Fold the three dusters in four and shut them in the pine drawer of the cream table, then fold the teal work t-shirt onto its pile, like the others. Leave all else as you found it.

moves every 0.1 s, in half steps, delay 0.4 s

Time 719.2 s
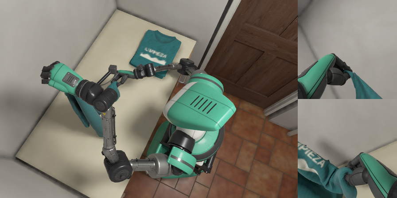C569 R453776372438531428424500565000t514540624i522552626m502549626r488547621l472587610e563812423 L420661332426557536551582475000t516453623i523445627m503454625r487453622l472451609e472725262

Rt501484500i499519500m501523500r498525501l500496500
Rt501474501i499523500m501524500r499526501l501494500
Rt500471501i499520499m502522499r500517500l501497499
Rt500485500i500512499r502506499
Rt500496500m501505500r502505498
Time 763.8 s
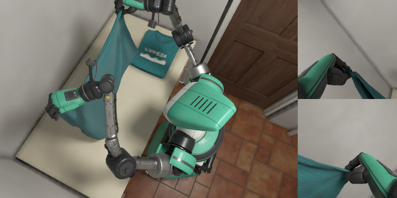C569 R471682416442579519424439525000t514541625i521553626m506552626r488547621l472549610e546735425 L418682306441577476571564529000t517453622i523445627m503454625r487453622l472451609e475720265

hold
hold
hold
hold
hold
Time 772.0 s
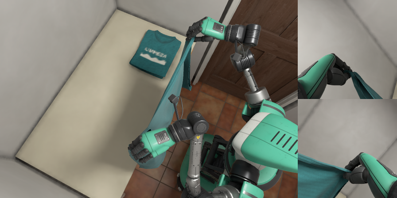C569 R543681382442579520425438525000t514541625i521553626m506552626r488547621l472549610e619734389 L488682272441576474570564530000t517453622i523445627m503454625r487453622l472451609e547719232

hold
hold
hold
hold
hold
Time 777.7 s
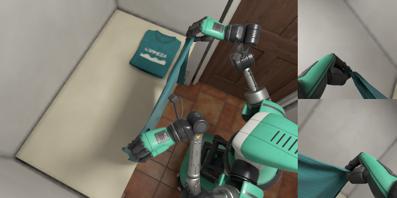C569 R543681381442579520425438525000t514541625i521553626m506552626r488547621l472549610e619734389 L489682273441576474570565530000t517453622i523445627m503454625r487453622l472451609e547719232

R542530444497484488500 L506536465502504494500e503512442
R536534452497484488500e516502509 L504542471503504492500e500518450
R527536460495484486500e523502512 L502542474503504492500e498522456
R521540468496488485500e520504513 L500546477503506492500e497526460
R515542474498490486500e519506512 L499548482503506490500e498526463
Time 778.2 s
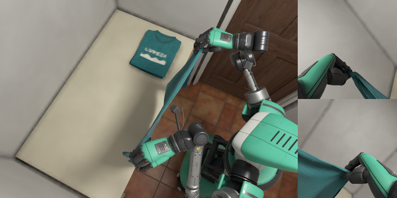C569 R551685371445582514420443519000t514541625i521553626m506552626r488547621l472549610e619735390 L490687266442578477573562529000t517453622i523445627m503454625r487453622l472451609e545723221

R511546476498492486500e513512512 L496552482504504488500e497526468
R508552479498494486500e516514515 L496554485504504488500e496528469
R508558483498494486500e522516517 L495560486504504488500e496532469
R508562483498494486500e520520517 L497564488504504488500e497536468
R506568485498494486500 L497570488502504487500e500534467
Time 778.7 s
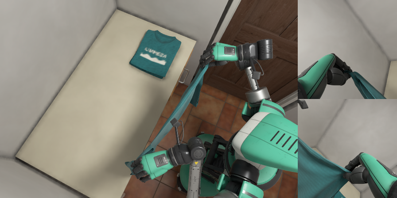C569 R559696359455589506412454509000t514542625i521553626m506552626r488547621l472549610e624737394 L490701259447583482579556526000t517453622i523445627m503454625r487453622l472451609e545729209

R505570486500496487500 L497572490502504487500
R503576490500496487500 L497578490504504488500
R500576493498496486500 L498578493504504488500
R501566496498496489500 L498564496503504490500
R501548498499496492500 L500546497503504492500
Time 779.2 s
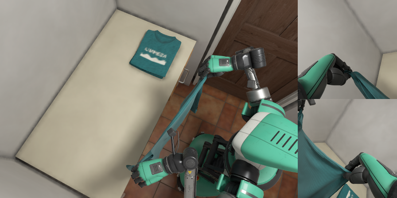C569 R562713354466594502406465505000t514542625i521553626m506552626r488547621l472549610e628742398 L490717255455588487585547525000t517453622i523445627m503454625r487453622l472451609e544737201

R503524500 L501524498
hold
hold
hold
hold
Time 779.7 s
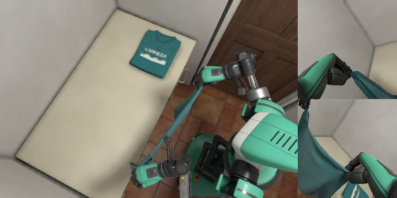C569 R562731352475597500403475502000t514542625i521553626m506552626r488547621l472549610e631751401 L489736254463592491590538523000t517453622i523445627m503454625r487453622l472451609e545746194

R500500500
hold
hold
hold
hold
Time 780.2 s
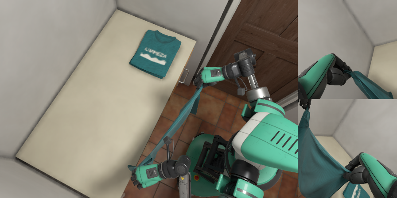C569 R562732352476597500403476502000t514542625i521553626m506552626r488547621l472549610e631752401 L489737254463593491590538522000t517453622i523445627m503454625r487453622l472451609e545747193

hold
hold
hold
hold
hold
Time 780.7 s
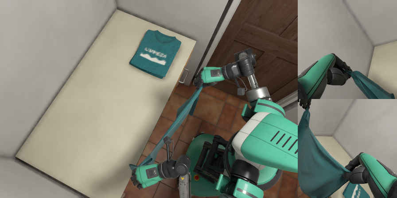C569 R562732352476597500403476502000t514542625i521553626m506552626r488547621l472549610e631752401 L489737254463593491590538523000t517453622i523445627m503454625r487453622l472451609e545747193

hold
hold
hold
hold
hold
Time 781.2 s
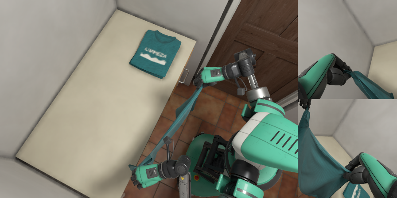C569 R562732352476597500403476502000t514542625i521553626m506552626r488547621l472549610e631752401 L489737254463593491590538523000t517453622i523445627m503454625r487453622l472451609e545747193

hold
hold
hold
hold
hold
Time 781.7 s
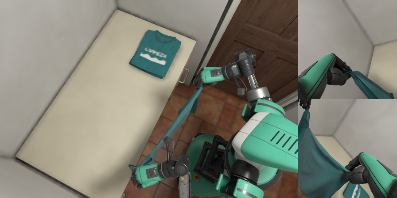C569 R562732352476597500403476502000t514542625i521553626m506552626r488547621l472549610e631752401 L489737254463593491590538523000t517453622i523445627m503454625r487453622l472451609e545747193

hold
hold
hold
hold
hold
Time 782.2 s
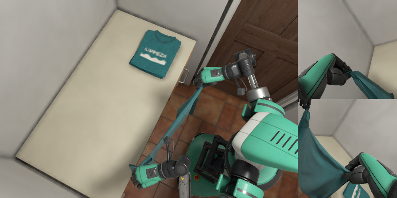C569 R562732352476597500403476502000t514542625i521553626m506552626r488547621l472549610e631752401 L489737254463593491590538523000t517453622i523445627m503454625r487453622l472451609e545747193

hold
hold
hold
hold
hold
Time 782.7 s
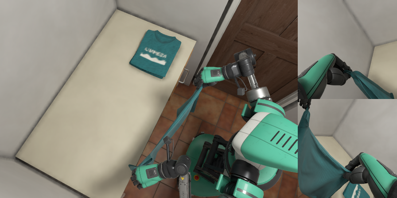C569 R562732352476597500403476502000t514542625i521553626m506552626r488547621l472549610e631752401 L489737254463593491590538523000t517453622i523445627m503454625r487453622l472451609e545747193

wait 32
B501500500
B504500500
L500500500 B509500500
L497502500498500499500 B514500500
B519500500
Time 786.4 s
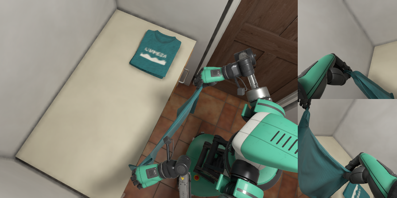C569 R562732352476597500403476502000t514542625i521553626m506552626r488547621l472549610e631752401 L489737254463593491590538523000t517453622i523445627m503454625r487453622l472451609e545747193

B523500500
B527500501
B530500501
L500498500 B534500500
B537500500
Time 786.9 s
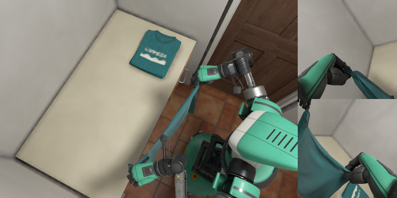C569 R557732354476597500403476502000t514542625i521553626m506552626r488547621l472549610e626752404 L485737256463593491590538522000t517453622i523445627m503454625r487453622l472451609e540747196

B539500500
B540500500
B542500501
B543500501
B542500500
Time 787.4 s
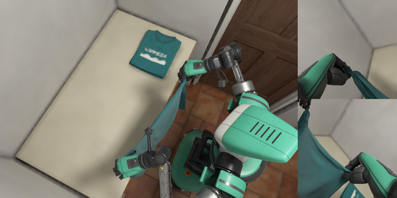C569 R544732361476597500403476502000t514542625i521553626m506552626r488547621l472549610e611752411 L472737263463593491590538522000t517453622i523445627m503454625r487453622l472451609e525747203

B541500500
B540500501
B539500501
B536500500
B533500500
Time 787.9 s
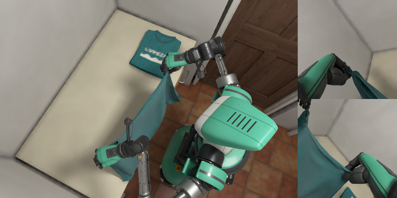C569 R522732371476597500403476501000t514542625i521553626m506552626r488547621l472549610e591752421 L449737273464593491590538522000t517453622i523445627m503454625r487453622l472451609e505747213

B530500500
B527500500
B522500500
B518500500
B513500500
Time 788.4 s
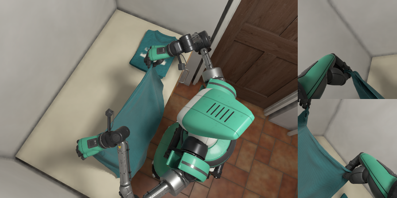C569 R505732379476597500403476501000t514542625i521553626m506552626r488547621l472549610e573752429 L433737281464593491590537523000t517453622i523445627m503454625r487453622l472451609e487747221

B508500500
hold
hold
hold
hold
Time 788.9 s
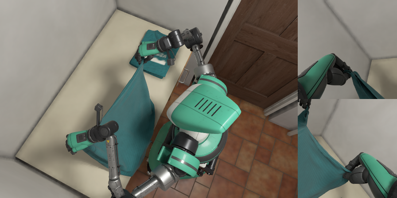C569 R494732385476597500403476501000t514542625i521553626m506552626r488547621l472549610e563752434 L421737286464593491590537523000t517453622i523445627m503454625r487453622l472451609e477747226

hold
hold
hold
hold
hold
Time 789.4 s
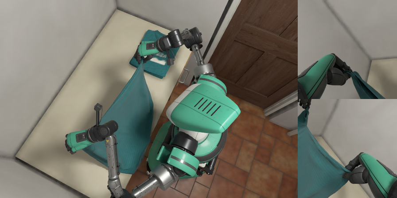C569 R494732385476597500403476501000t514542625i521553626m506552626r488547621l472549610e562752435 L421737287464593491590538523000t517453622i523445627m503454625r487453622l472451609e476746226

hold
L500498500
hold
hold
hold
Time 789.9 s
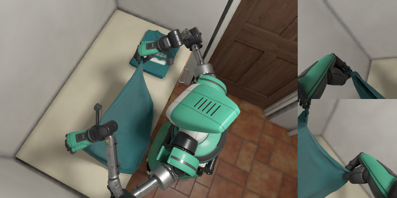C569 R493732385476597500403476501000t514542625i521553626m506552626r488547621l472549610e562752435 L421737287464593491590538523000t517453622i523445627m503454625r487453622l472451609e476747226

hold
hold
hold
hold
hold
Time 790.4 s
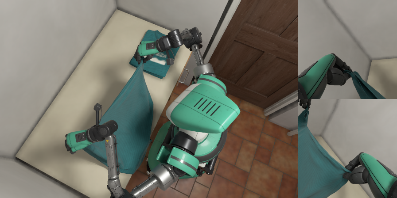C569 R493732385476597500403476501000t514542625i521553626m506552626r488547621l472549610e562752434 L421737287464593491590538523000t517453622i523445627m503454625r487453622l472451609e476746226

hold
hold
hold
hold
hold
